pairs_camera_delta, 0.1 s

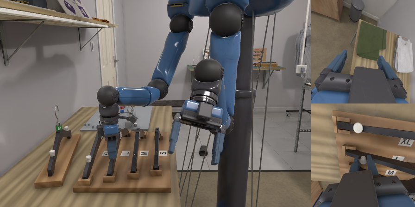R -165 189 979, 3 97 26, -27 -24 93, 26. L 89 118 604, -23 90 -38, -97 -25 -1, 94. Base. Camera 528, -2 -97 -25

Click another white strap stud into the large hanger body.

R: position x=-1 y=-15 z=-1 rotation rx=-0.1 ry=-0.1 rz=+0.5 | L: position x=+0 y=+0 z=+0 | base forward=+0 left=+0 turn_left=+0.0
